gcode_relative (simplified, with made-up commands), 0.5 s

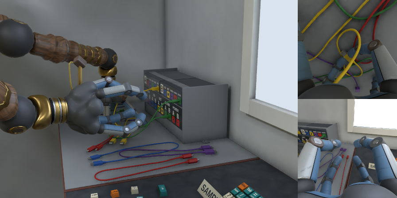R 640 -302 1011, 96 25 -8, 12 -70 -71, 54, tips 0 -37 179, 37 0 179, 0 37 179, -38 0 179. L 655 187 800, 0 0 -100, -38 -93 0, 10, tips 0 15 160, 143 0 160, 0 -15 160, -142 0 160. Base. Camera 460 -1056 1209, 27 93 -23, 96 -29 -3

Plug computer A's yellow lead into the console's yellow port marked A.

T1 G91 G1 X0.0 Y0.0 Z0.0 A0.0 B0.0 C0.0 S54.3
T2 G91 G1 X0.3 Y-0.3 Z22.1 A0.0 B0.0 C0.0 S0.0
T2 M100 (thumb) 0.0 -3.9 -2.1
T2 M100 (index) -11.9 0.0 8.1
T2 M100 (middle) -0.2 5.1 -3.7
T2 M100 (ring) 11.8 0.0 7.7
